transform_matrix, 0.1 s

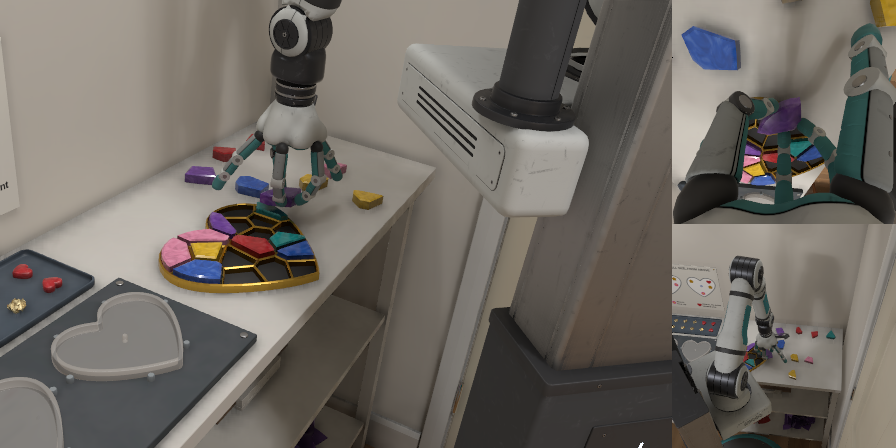R 368 288 53, 0 -1 -100, -99 -14 0, 33, tips 0 -24 147, 100 -32 140, 15 20 147, -14 20 147, -101 -33 139. Base. Camera -563 519 535, 83 -29 -48, -26 -96 12
matrix: 0.138 -0.990 0.000 0.368 -0.990 -0.138 -0.009 0.288 0.008 0.001 -1.000 0.053; gripper: 0.033; thumb: 0.000 -0.024 0.147; index: 0.100 -0.032 0.140; middle: 0.015 0.020 0.147; ring: -0.014 0.020 0.147; little: -0.101 -0.033 0.139
base: 0.000 0.000 0.000

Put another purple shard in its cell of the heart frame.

matrix: 0.274 -0.962 -0.003 0.376 -0.962 -0.274 0.002 0.341 -0.003 0.003 -1.000 0.048; gripper: 0.018; thumb: 0.000 -0.017 0.144; index: 0.097 -0.031 0.142; middle: 0.012 0.016 0.145; ring: -0.011 0.015 0.145; little: -0.096 -0.032 0.142
